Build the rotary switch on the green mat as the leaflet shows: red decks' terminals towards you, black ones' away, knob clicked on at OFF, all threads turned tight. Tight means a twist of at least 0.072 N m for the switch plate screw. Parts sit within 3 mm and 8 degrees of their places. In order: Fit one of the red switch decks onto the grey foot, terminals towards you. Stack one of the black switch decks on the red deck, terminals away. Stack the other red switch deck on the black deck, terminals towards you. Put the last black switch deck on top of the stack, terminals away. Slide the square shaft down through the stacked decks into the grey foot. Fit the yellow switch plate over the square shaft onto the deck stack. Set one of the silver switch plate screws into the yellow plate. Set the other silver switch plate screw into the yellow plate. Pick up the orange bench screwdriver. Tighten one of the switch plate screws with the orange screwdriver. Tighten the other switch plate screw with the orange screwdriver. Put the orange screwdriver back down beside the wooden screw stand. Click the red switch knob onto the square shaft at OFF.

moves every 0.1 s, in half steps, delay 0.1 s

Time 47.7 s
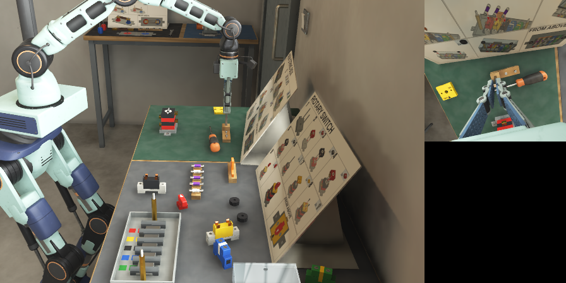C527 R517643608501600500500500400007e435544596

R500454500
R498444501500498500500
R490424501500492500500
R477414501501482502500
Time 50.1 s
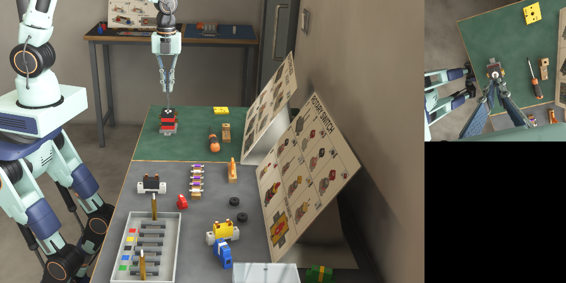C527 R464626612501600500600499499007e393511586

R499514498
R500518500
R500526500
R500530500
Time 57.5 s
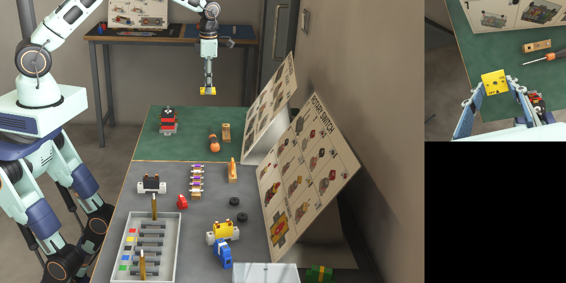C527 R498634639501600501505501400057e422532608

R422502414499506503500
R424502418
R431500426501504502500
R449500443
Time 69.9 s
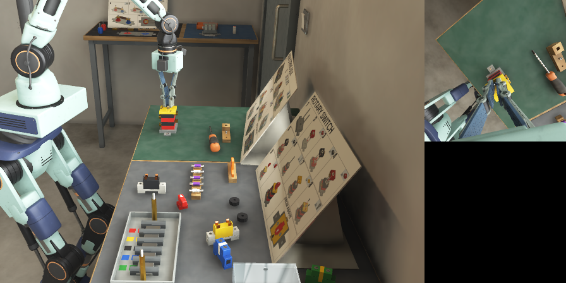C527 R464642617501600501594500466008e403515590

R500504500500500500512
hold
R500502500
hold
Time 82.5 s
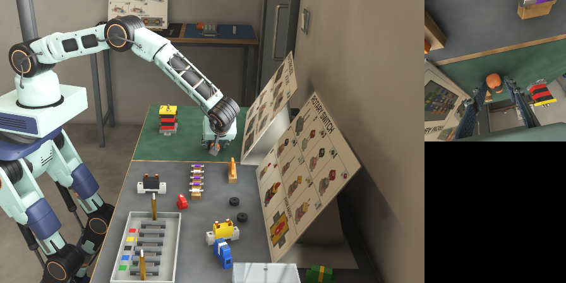C527 R507661572495570571400500492048e441567554

R500500500500500500460
R498500501500500500463
hold
R500500500
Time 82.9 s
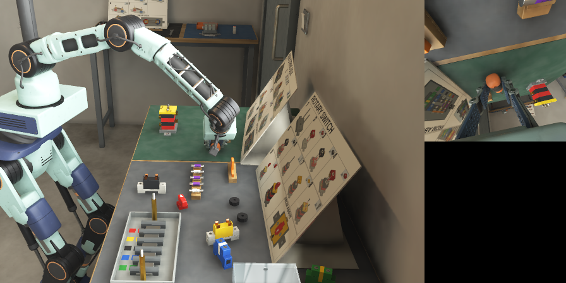C527 R506661572495570571400500492033e441567554

hold
hold
R500484500e499490511
R500466500498498501500e496478512
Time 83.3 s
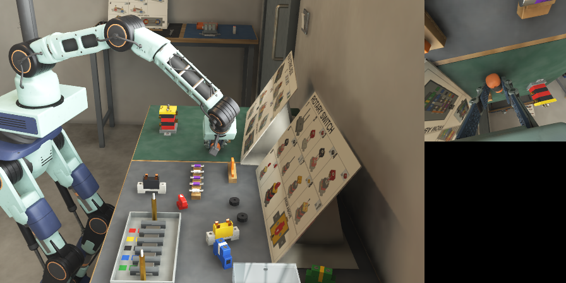C527 R506660572494570571400500492032e441567555

R500438500495494497500e494464513
R499416498492488496500
R496400499488478496500
R496392499484470495500
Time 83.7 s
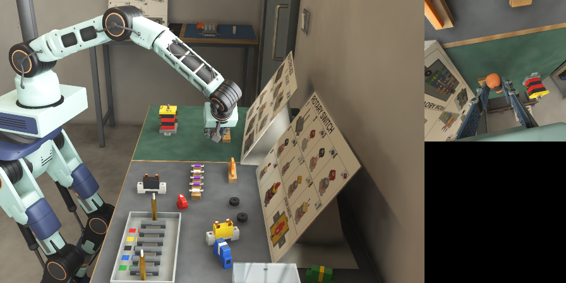C527 R506648572492573568401502487032e439560557

R493396498485462486500
R493400498490456476500
R491420499499452460500
R492440501507448445500
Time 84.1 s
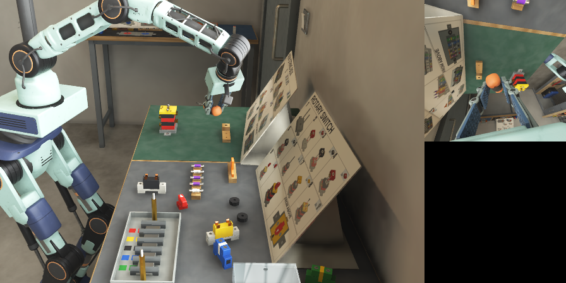C527 R505625572484582556409509460032e436549563

R492454501508444436500
R491462499507442432500
R492470501506444430500
R492472501503444427500
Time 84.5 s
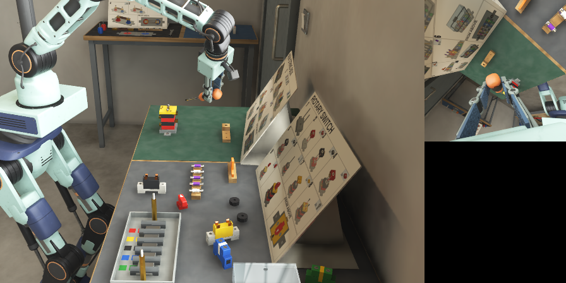C527 R503614572503583555452550427032e420531562

R490474501498446427500
R492478501496448425500
R492482501491448425500
R492482501487450424506
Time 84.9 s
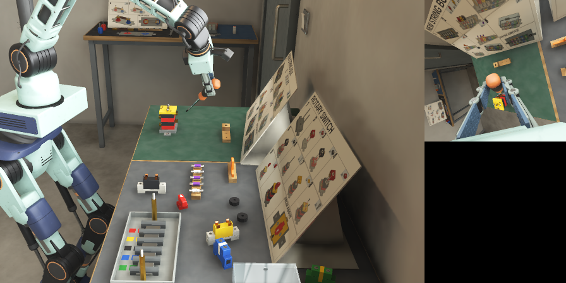C527 R501609572526577559516556419032e405521559

R492486501483452424500
R491494499481454426500e460484488
R492512501479460431500
R494534502480468441500
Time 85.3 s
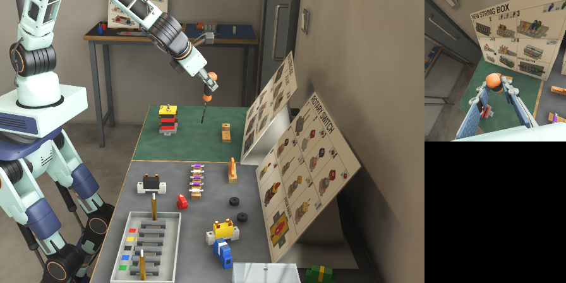C527 R499607572545565561566521428033e396517556

R496558499488482464500
R499572498496492487500
R500558500
R501536502
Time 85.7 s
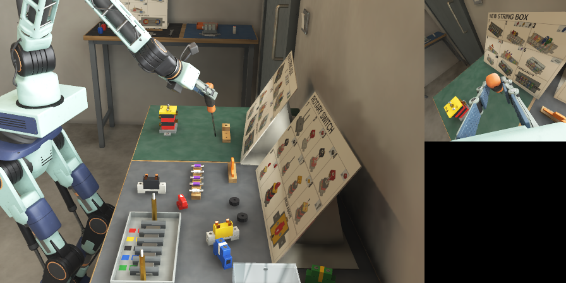C527 R499618572552559562576500436033e398521550

R498522501
R498518501
R500510500
hold
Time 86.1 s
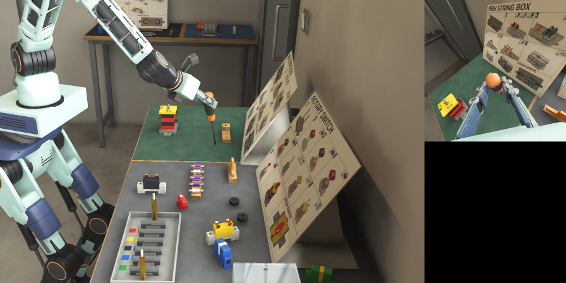C527 R498624572552558562577500436033e400524547

hold
R501506502491500510500
R501504502484500514500
R501504504477500518500
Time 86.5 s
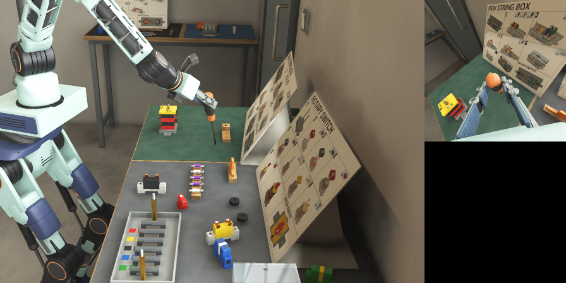C527 R498624572550563560577500436033e401522550

R503504501474500522500
R503504503469502525500
R503504503467502526500
R503504503467500526500
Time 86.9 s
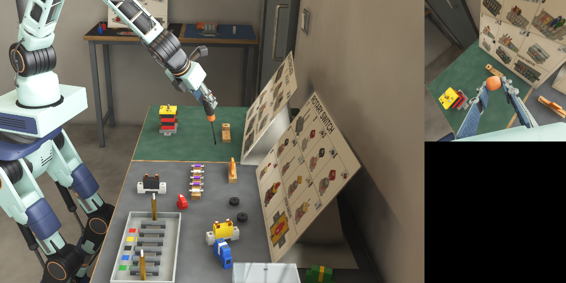C527 R499623573540578548577500436032e402519559

R503504503467500526500
R501506504469502525500
R501506502470502525500
R502506499475500521500
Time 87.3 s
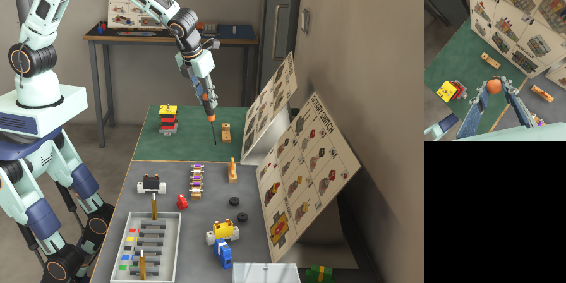C527 R499623574523594526577500436032e408519572

R502506499480500517490
R500506500487500511500
hold
hold
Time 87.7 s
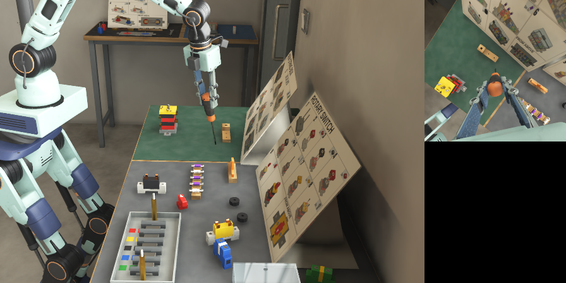C527 R500623574514598516577500436031e411520576

hold
hold
R499488498
R499466498
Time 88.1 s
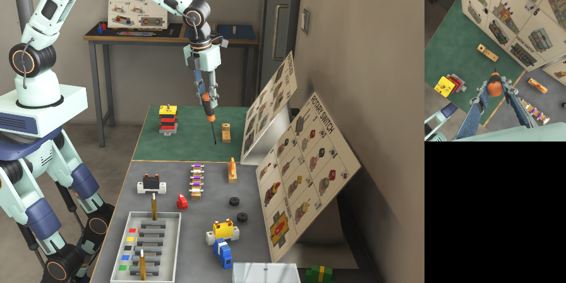C527 R500623574514598516577500436031e411520576

R500428500
R498400501
R494384506497492499500
R485390518496478499500
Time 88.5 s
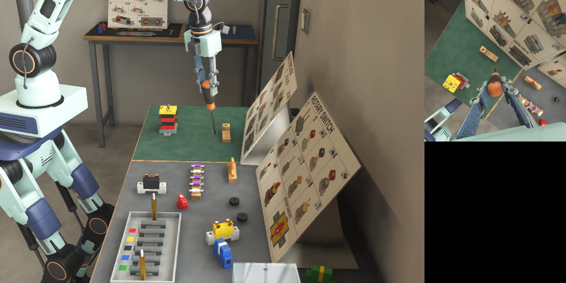C527 R500609574513598515577500436031e407518577

R463422546490446497500
R440458573484416497500
R426482588480400498500
R423494591483394499500
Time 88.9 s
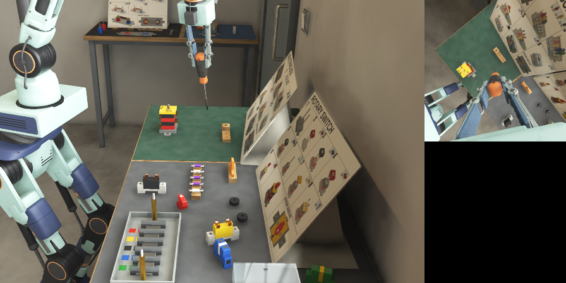C527 R490591586509599510598493479031e395511582

R425500589486394503500
R429500583487400504500
R442500570491418505500
R457502553495438504500
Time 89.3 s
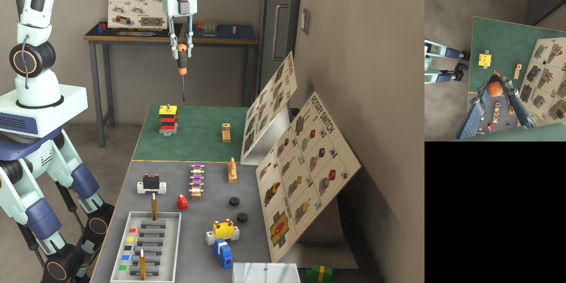C527 R474591605503600502584497554031e387508586

R476508529497462503500
R488512515499482503500
R496510506
hold
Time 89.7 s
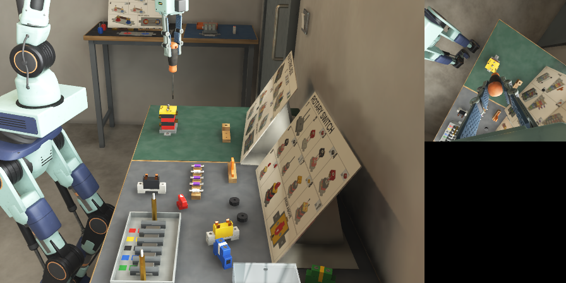C527 R469593611500600500568500573031e386508587

R500500500500500500500
hold
R500500500500498500500
R497502497500490500500
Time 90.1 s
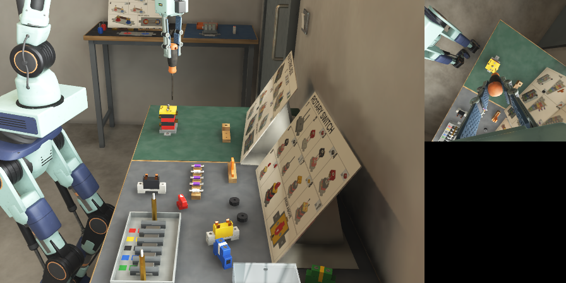C527 R469593611500600500568500573031e386508587

R493504492499480498500
R487510487497464497500
R482514483497450497500
R482516483497450499500
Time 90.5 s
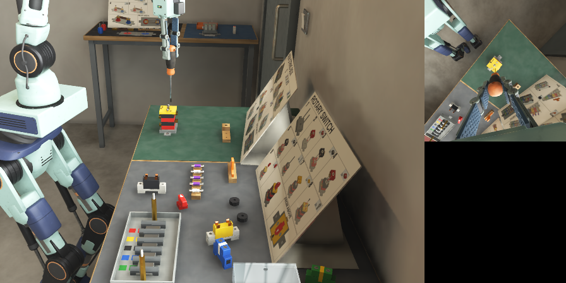C527 R467595609502600499552500586031e384508587

R487514486497460499500
R494516494498478501500
R497516499
R500518500
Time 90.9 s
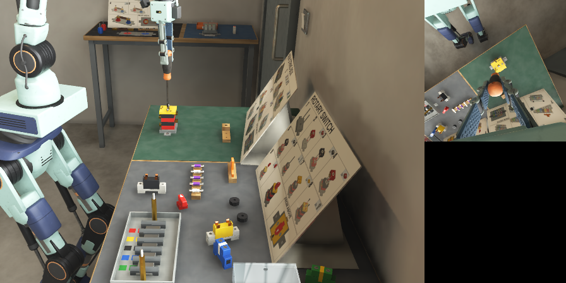C527 R465599607502600498530501596031e381507586

R500514500499508498500
R500508500500546500500
R499506498500588500500
R499506498500608500500
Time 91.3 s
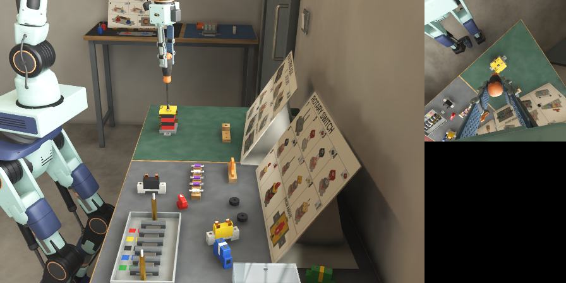C527 R465600607502600497551501586031e381507586

R499506498500612500500
R500506500500612500500
R500506500500612500500
R500506500500614500500
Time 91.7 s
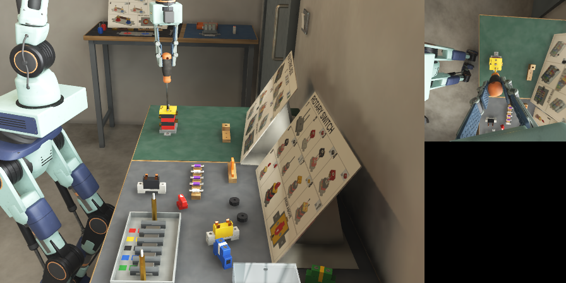C527 R464600606500600497599501511031e383507587

R499506498500614500500
R500506500500614500500
R498506501500614500500
R498506501498612501500
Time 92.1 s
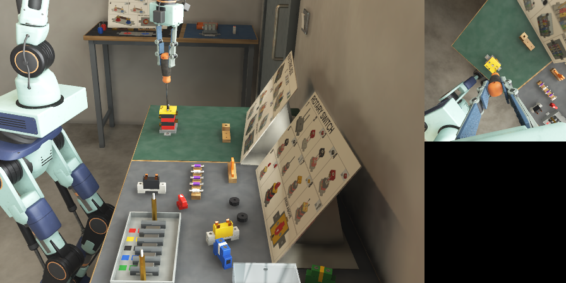C527 R464600606498600499581501442031e383508587

R500506500500612500500
R500506500501612502500
R500506500501612502500
R501506502498612501500
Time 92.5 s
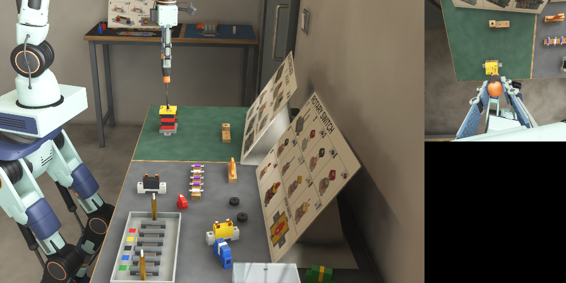C527 R464600606498600502511502401031e383508588

R499506503498612501500
R500506500500612500500
R500506500500612500500
R501506502501614502500
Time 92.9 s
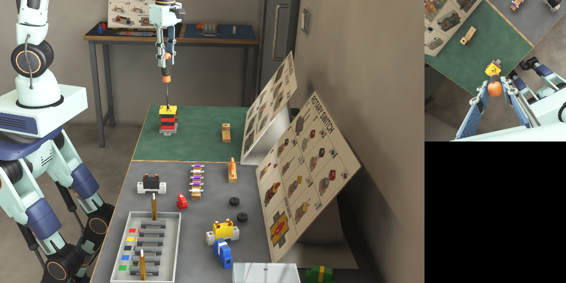C527 R464600607500600503434502425031e382507588

R501506502501612502500
R501506502500612500500
R500506500500606500500
R500506500501566502500
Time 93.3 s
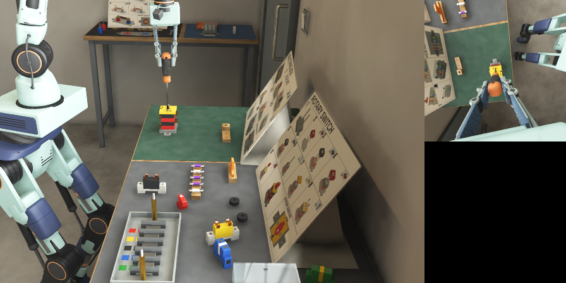C527 R464600607503600503400502507031e380507589

hold
hold
hold
R500496500
R500488500500494500500
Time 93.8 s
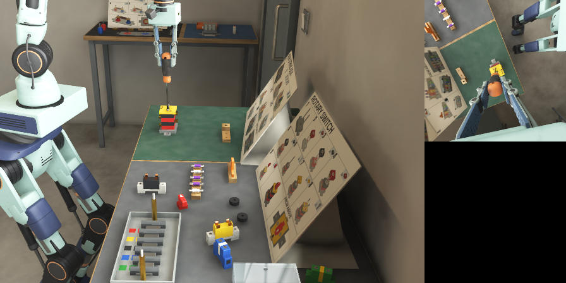C527 R464600607503600503402502517031e380507589

R498488501500454500500
R498494501500410500500
R500500500500392500500
R499500498500388500500
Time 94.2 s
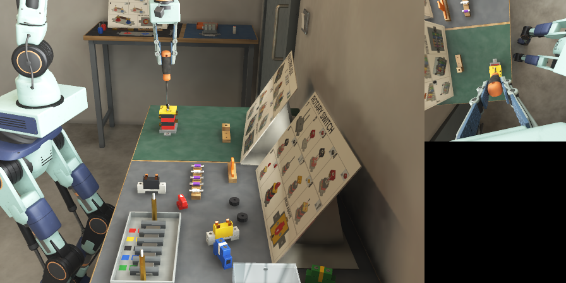C527 R464599607501600503404502473031e380507589

R499498498500386500500
R499498498500386500500
R500500500500386500500
R499500498500386500500
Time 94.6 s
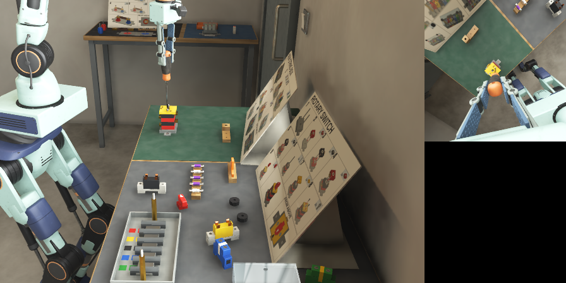C527 R464598607498600502467502406031e382507588

R499500498500386500500
R500500500500386500500
R500500500500386500500
R501500497500388500500
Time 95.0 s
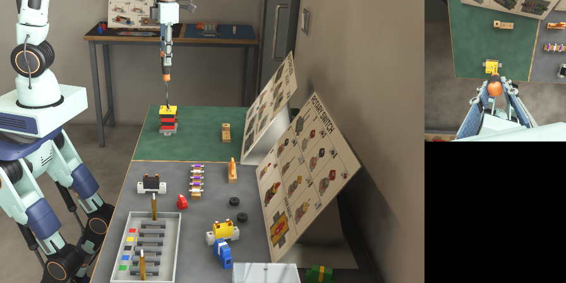C527 R464599607498600500541501409031e383507588

R502500499500388500500
R502500499500388500500
R500500500500388500500
R500498500500386500500
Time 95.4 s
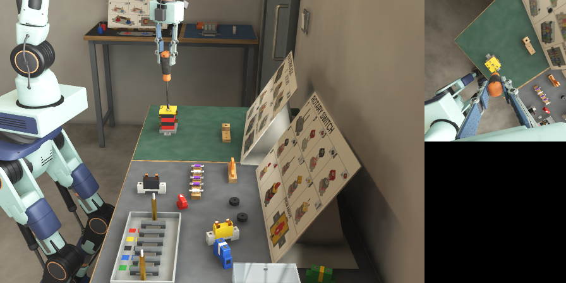C527 R464599606498600498595501470031e383508587

R502498499500384500500
R503500501500386500500
R501500502500388500500
R501500502500386500500
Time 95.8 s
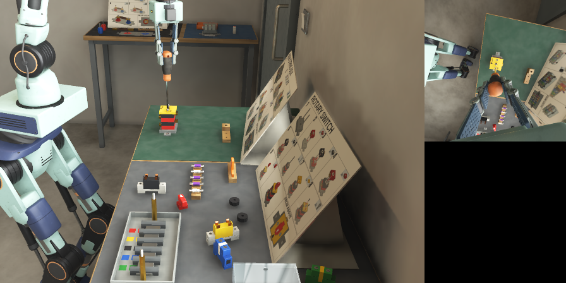C527 R465599607501600497585501553031e382507587

R500500500500386500500
R500502500500396500500
R500508500502434499500
R500514500502482499500
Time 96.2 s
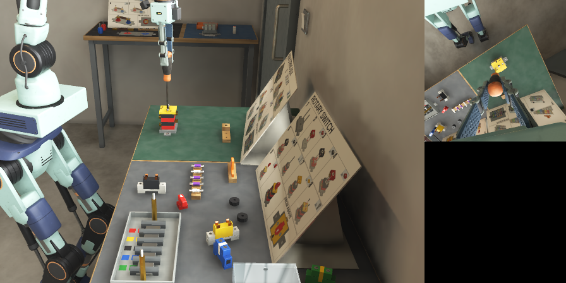C527 R465599607503600498520501598031e381507586

R500512500500544500500
R500504500500592500500
R499504498500616500500
R499506498500618500500
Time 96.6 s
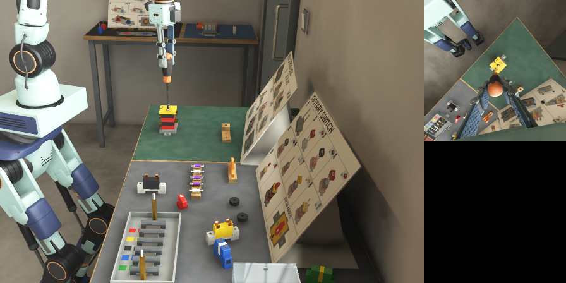C527 R465600607502600497559501581031e381507586

R500506500500618500500
R500504500500618500500
R500506500500620500500
R498506501500620500500
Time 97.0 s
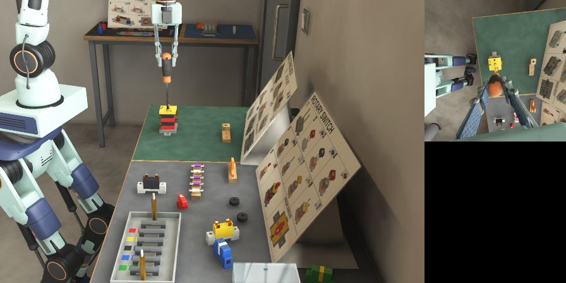C527 R464600606499600497600501495031e383508587

R498506501500618500500
R500506500500618500500
R500506500500620500500
R500506500500618500500
